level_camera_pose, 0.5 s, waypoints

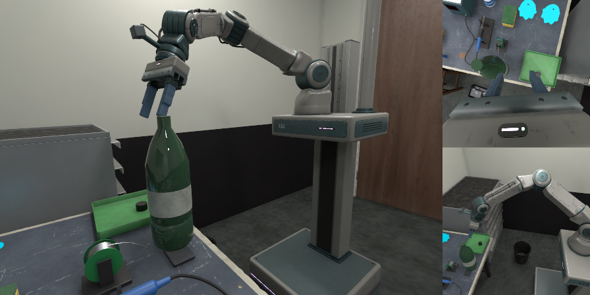R -155 1 494, -27 90 -33, -78 -1 63, 56. Camera 1028, -1 18 98, 100 4 0
R461500373473590467422499563056

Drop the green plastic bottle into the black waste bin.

R474493358477590464415500552056
